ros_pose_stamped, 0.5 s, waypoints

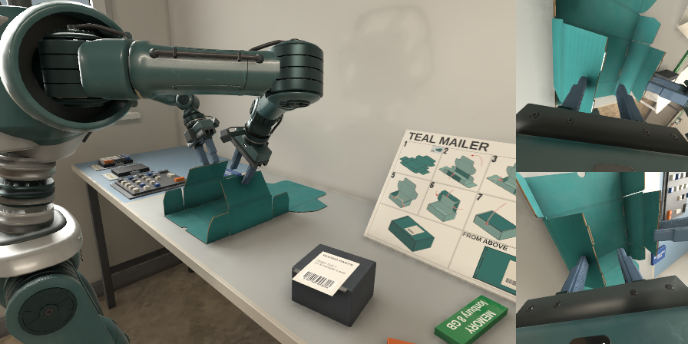R 459 -73 150, 1 52 -85, 1 85 52, 50. L 460 76 151, 1 -52 -85, -1 -85 52, 50. Base. Camera -92 -775 422, 63 72 -29, 75 -66 -2
right_pose: {position: {x: 0.4587, y: -0.0726, z: 0.1500}, orientation: {x: 0.007, y: 0.962, z: 0.271, w: 0.004}}
right_gripper: {position: 0.0500}
left_pose: {position: {x: 0.4600, y: 0.0758, z: 0.1512}, orientation: {x: 0.962, y: -0.004, z: 0.005, w: 0.272}}
left_gripper: {position: 0.0498}
base: {forward: 0.0000, left: 0.0000, turn_left: 0.000}

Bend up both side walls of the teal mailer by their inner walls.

right_pose: {position: {x: 0.4596, y: -0.0718, z: 0.1770}, orientation: {x: 0.007, y: 0.964, z: 0.264, w: 0.002}}
right_gripper: {position: 0.0494}
left_pose: {position: {x: 0.4604, y: 0.0747, z: 0.1777}, orientation: {x: 0.965, y: -0.004, z: 0.006, w: 0.263}}
base: {forward: -0.0001, left: 0.0000, turn_left: 0.000}
